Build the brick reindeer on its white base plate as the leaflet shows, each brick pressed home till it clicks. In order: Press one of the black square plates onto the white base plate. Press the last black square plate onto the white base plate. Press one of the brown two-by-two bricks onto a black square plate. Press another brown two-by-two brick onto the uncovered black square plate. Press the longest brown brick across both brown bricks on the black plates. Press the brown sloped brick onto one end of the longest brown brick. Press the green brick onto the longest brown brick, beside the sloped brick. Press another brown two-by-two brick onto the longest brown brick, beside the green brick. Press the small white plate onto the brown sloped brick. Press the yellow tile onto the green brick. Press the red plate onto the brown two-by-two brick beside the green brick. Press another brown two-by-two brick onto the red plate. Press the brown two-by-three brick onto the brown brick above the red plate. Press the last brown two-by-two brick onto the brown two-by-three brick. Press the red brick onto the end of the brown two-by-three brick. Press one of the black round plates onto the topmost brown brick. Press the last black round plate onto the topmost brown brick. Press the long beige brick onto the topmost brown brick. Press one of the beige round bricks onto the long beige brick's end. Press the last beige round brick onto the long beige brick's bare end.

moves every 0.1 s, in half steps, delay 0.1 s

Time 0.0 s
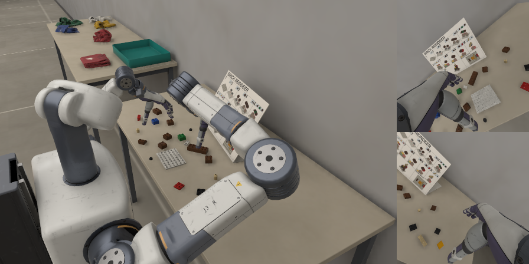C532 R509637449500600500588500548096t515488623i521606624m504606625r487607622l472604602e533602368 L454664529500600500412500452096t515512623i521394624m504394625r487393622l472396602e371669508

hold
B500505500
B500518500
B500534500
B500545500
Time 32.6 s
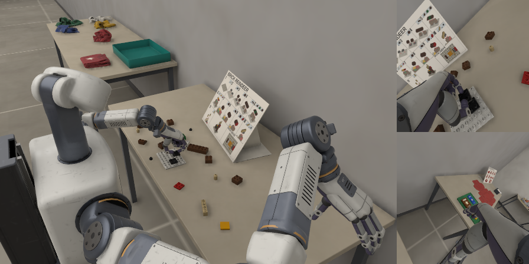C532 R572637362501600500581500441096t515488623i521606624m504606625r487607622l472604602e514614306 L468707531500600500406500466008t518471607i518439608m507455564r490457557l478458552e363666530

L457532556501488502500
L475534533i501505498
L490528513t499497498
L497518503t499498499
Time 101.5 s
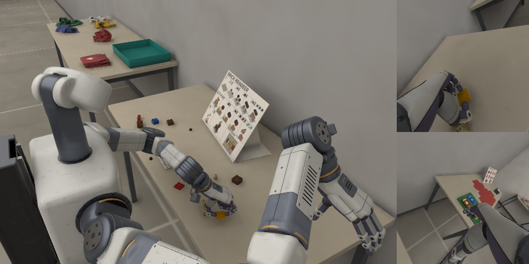C532 R572637362500600500581500441096t515488623i521606624m504606625r487607622l472604602e514614306 L513712446500600500400500498015t518475607i518434608m506456565r490459558l479460553e446680516

L437466615498482501500e399462573
L438468613498482501500t499491496m500500499r499499498l500499499e391460566
L438470613500484500500e384456558
L437470615500484500500
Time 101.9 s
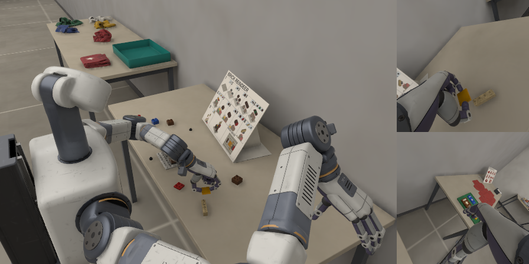C532 R572637362500600500581500441096t515488623i521606624m504606625r487607622l472604602e514614306 L500705469500600498401500485016t518475607i518434608m506455564r490458557l478459552e425673531

L437472615498482501500
L437474613498482501500
L437474615500484500500
L436476618500484500500
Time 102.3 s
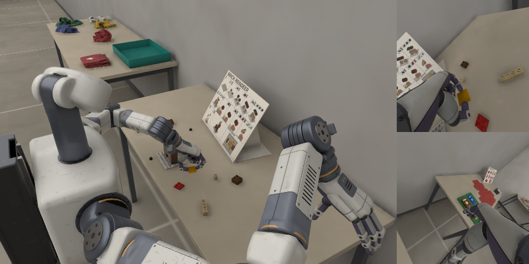C532 R572637362500600500581500441096t515488623i521606624m504606625r487607622l472604602e514614306 L487699493501600498404500473015t517475607i518433609m506455563r490457556l478458551e398662539

L437478615498484501500
L436482618498484501500
L438488613500486500500
L443500604500490500500
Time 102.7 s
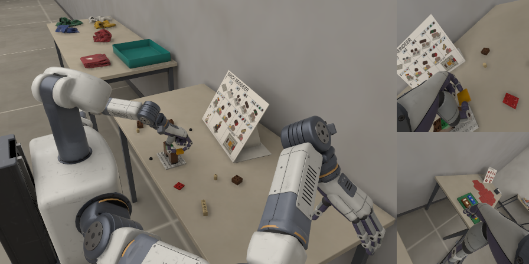C532 R572637362500600500581500441096t515488623i521606624m504606625r487607622l472604602e514614306 L474694517501600497407500463015t517475607i518433609m506455563r490457556l478458551e372648537

L454512584500494500500
L470524555
L484530529
L494524511
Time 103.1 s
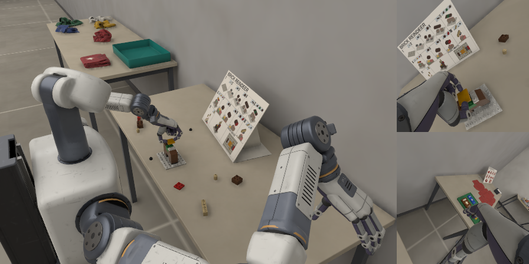C532 R572637362501600500581500441096t515488623i521606624m504606625r487607622l472604602e514614306 L464696535501600497409500458015t517475607i518433609m506455563r490457556l478458551e358638532

L499516503
hold
hold
hold
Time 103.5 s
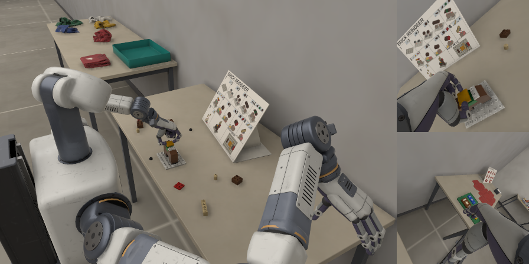C532 R572637362500600500581500441096t515488623i521606624m504606625r487607622l472604602e514614306 L463700536501600497409500458015t517475607i518433609m506455563r490457556l478458551e358638532

hold
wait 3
L501502497497498497500
L500504496494496496500
L500506496495496498500
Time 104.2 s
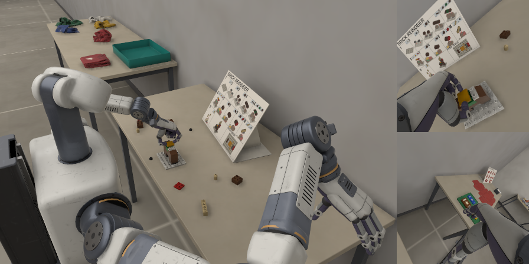C532 R572637362500600500581500441096t515488623i521606624m504606625r487607622l472604602e514614307 L463700535502600496410500457015t517475607i518433609m506455563r490457556l478458551e358638532

L501504497
L502504499
L500504500
L500512500
